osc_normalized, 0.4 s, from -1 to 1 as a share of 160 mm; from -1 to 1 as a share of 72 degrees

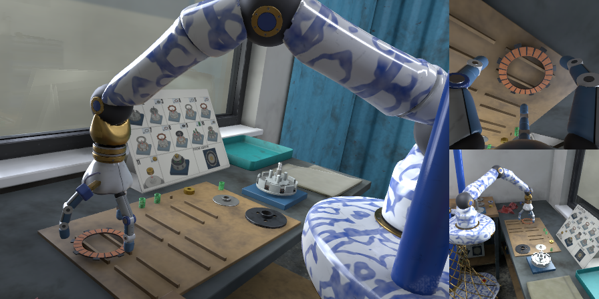R 347 488 49, 1 0 -100, 85 53 1, 129, tips 0 -73 146, 63 36 147, -62 36 147. Base. Camera -345 534 426, 90 -36 -27, -33 -93 13

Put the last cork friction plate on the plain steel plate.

[-0.001, 0.003, -0.034, 0.000, 0.000, -0.007, -0.72, 0.000, 0.037, 0.000, -0.025, -0.011, 0.001, 0.024, -0.015, 0.001, 0.000, 0.000, 0.000]
